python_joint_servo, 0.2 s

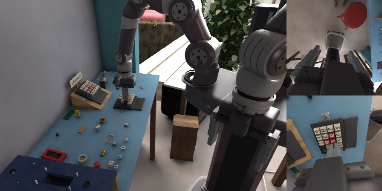R joints 76 31 32 101 1 16 70, 146 -524 48, 0 0 -100, -54 84 0, 4. L joints -26 0 21 115 0 45 26, 331 56 250, 0 0 -100, 0 -100 0, 94. Torso joints 742. Base. Camera 690 123 585, -61 -59 -53, -69 72 -1
right.servo_j([1.323, 0.535, 0.562, 1.768, 0.020, 0.279, 1.226])
right.gripper.move(0.004)
left.servo_j([-0.452, -0.008, 0.360, 2.006, 0.000, 0.784, 0.452])
left.gripper.move(0.094)
torso.move(0.742)
base.move(0.000, 0.000, 0.000)

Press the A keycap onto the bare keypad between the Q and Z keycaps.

right.servo_j([1.324, 0.562, 0.570, 1.750, 0.021, 0.262, 1.223])
right.gripper.move(0.007)
left.servo_j([-0.454, -0.006, 0.360, 2.004, -0.001, 0.785, 0.454])
